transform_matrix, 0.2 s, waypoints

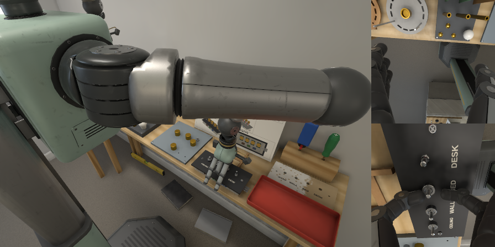R 393 -271 26, 0 0 -100, -100 0 0, 21, tips 0 -21 130, 23 99 132, 0 18 131, -23 101 131. L 389 388 349, 0 0 -100, 0 -100 0, 126, tips 0 76 145, 23 -74 147, 0 -74 147, -23 -74 147. Base. Camera -64 -496 654, 58 54 -61, 64 -77 -6
right matrix: -0.001 -1.000 0.004 0.393 -1.000 0.001 -0.001 -0.271 0.001 -0.004 -1.000 0.026; gripper: 0.021; thumb: 0.000 -0.021 0.130; index: 0.023 0.099 0.132; middle: 0.000 0.018 0.131; ring: -0.023 0.101 0.131
left matrix: 1.000 0.000 -0.002 0.389 0.000 -1.000 -0.002 0.388 -0.002 0.002 -1.000 0.349; gripper: 0.126; thumb: 0.000 0.076 0.145; index: 0.023 -0.074 0.147; middle: 0.000 -0.074 0.147; ring: -0.023 -0.074 0.147
base: 0.000 0.000 0.000

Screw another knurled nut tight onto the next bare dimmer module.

right matrix: 0.000 -1.000 0.002 0.388 -1.000 0.000 -0.001 -0.288 0.001 -0.002 -1.000 0.025; gripper: 0.019; thumb: 0.000 -0.019 0.128; index: 0.023 0.103 0.128; middle: 0.000 0.018 0.130; ring: -0.023 0.103 0.129
left matrix: 1.000 0.000 -0.003 0.389 0.000 -1.000 -0.001 0.388 -0.003 0.001 -1.000 0.349
